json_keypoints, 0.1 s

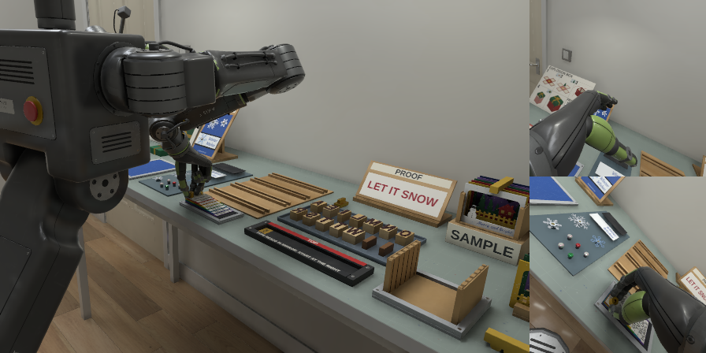R 337 -32 862, 0 -1 -100, 100 -2 0, 13, tips 15 32 125, 24 61 126, 6 61 126, -10 40 66, -21 39 59. L 495 152 1175, 51 -69 -51, -86 -43 -26, 96, tips 15 12 123, 21 -106 124, 4 -106 125, -13 -107 122, -28 -104 102. Base. Camera -461 -714 1229, 83 48 -30, 51 -86 4
{"right": {"points": [337.4, -30.9, 982.0, 320.7, -31.4, 862.0, 354.0, -32.2, 862.0], "thumb": [14.8, 32.4, 124.6], "index": [23.9, 60.7, 125.6], "middle": [6.4, 60.7, 125.5], "ring": [-9.8, 40.1, 65.7], "little": [-21.1, 38.9, 59.3]}, "left": {"points": [434.2, 235.2, 1236.2, 444.9, 126.7, 1159.5, 544.8, 177.0, 1190.0], "thumb": [15.0, 12.0, 123.1], "index": [21.1, -105.7, 124.2], "middle": [4.0, -106.2, 125.3], "ring": [-12.6, -106.9, 121.5], "little": [-28.1, -104.4, 102.2]}, "base": [0.0, 0.0, 0.000]}

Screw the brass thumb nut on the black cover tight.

{"right": {"points": [337.3, -31.0, 981.6, 324.5, -31.6, 861.6, 350.2, -32.1, 861.6], "thumb": [14.8, 35.2, 124.6], "index": [23.9, 54.7, 125.6], "middle": [6.4, 54.7, 125.5], "ring": [-9.9, 40.0, 65.4], "little": [-21.6, 38.9, 59.3]}, "left": {"points": [434.3, 235.1, 1236.2, 444.9, 126.7, 1159.5, 544.9, 176.9, 1189.9]}}
